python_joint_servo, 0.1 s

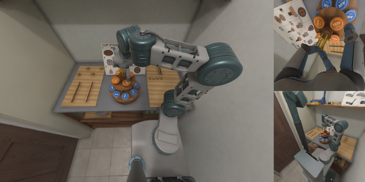R joints 15 -92 -13 107 45 54 -85, 452 247 349, 49 26 -83, -46 89 1, 1, tips 0 -9 158, 103 0 153, 0 11 158, -102 0 153. Torso joints 591. Base. Camera 10 162 730, 54 -1 -84, -2 -100 0
arm.servo_j([0.268, -1.613, -0.233, 1.861, 0.788, 0.948, -1.480])
arm.gripper.move(0.001)
arm.move_thumb(0.000, -0.009, 0.158)
arm.move_index(0.103, 0.000, 0.153)
arm.move_middle(0.000, 0.011, 0.158)
arm.move_ring(-0.102, 0.000, 0.153)
torso.move(0.591)
base.move(0.000, 0.000, 0.000)

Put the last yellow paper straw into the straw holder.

arm.servo_j([0.270, -1.612, -0.233, 1.865, 0.781, 0.945, -1.474])
arm.gripper.move(0.000)
arm.move_thumb(0.000, -0.004, 0.155)
arm.move_middle(0.000, 0.002, 0.153)
